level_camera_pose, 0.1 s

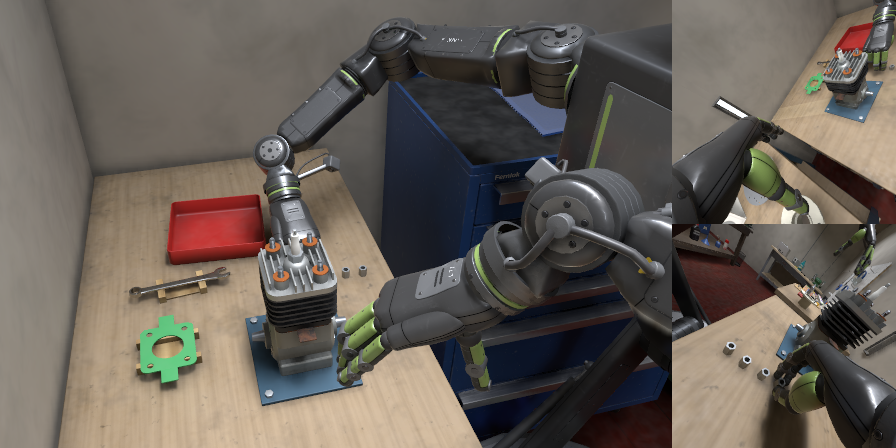R -50 688 823, 8 97 -22, 32 -23 -92, 8, tips 16 36 124, 25 60 126, 7 58 125, -10 43 56, -22 42 50. L 73 431 383, 1 100 0, 96 -1 -26, 96, tips 15 12 123, 21 -106 124, 4 -106 125, -13 -107 122, -28 -104 102. Base. Camera 706, 0 57 82, 100 0 0
R488672456508597478532477408008t500500500i500500500m500500500r500500500l500500500 L518608346501600500596499474096t500500500i500500500m500500500r500500500l500500500 B500500500

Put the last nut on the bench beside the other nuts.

R487668456507598480529479407042t499476500i499522498m500522499r500498504l500499504 L516610345512599501599488490096
